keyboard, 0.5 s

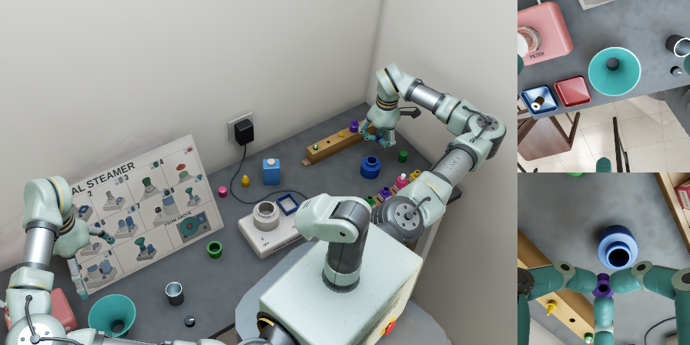R 335 1250 1153, -1 100 1, -54 0 -84, 13, tips 0 -15 132, 12 7 132, -13 8 132. L -419 1093 649, 0 100 0, 70 0 72, 142, tips 0 82 147, 71 -41 147, -71 -41 147. Base. Camera 1378, -1 77 64, 100 2 0

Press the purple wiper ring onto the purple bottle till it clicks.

R> d7 f23 s106 q10 x13
